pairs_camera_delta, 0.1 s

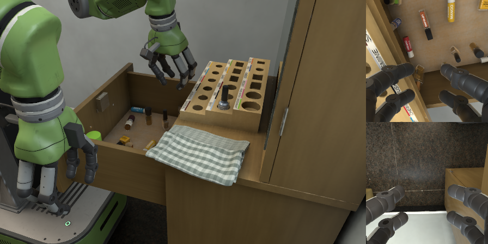R -188 107 468, -1 82 58, 30 -55 78, 50, tips 18 -33 147, 18 33 147, -18 33 147, -18 -33 147. L -20 -112 749, 14 70 70, -83 -30 47, 30, tips 18 23 146, 18 -23 147, -18 -23 147, -18 23 147. Base. Camera 564, 1 -82 -57

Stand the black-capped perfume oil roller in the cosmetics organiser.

R: position x=+0 y=+0 z=+0 rotation rx=-0.1 ry=+0.0 rz=+0.0 grip=+1 thumb thumb_x=+0 thumb_y=-1 thumb_z=+0 index index_x=+0 index_y=+0 index_z=+0 middle middle_x=+0 middle_y=+0 middle_z=+0 ring ring_x=+0 ring_y=+0 ring_z=+0 | L: position x=-27 y=+10 z=+52 rotation rx=+0.7 ry=-6.1 rz=-3.8 grip=+1 index index_x=+0 index_y=+0 index_z=+0 middle middle_x=+0 middle_y=+0 middle_z=+0 ring ring_x=+0 ring_y=+0 ring_z=+0 | base forward=+0 left=+0 turn_left=+0.0
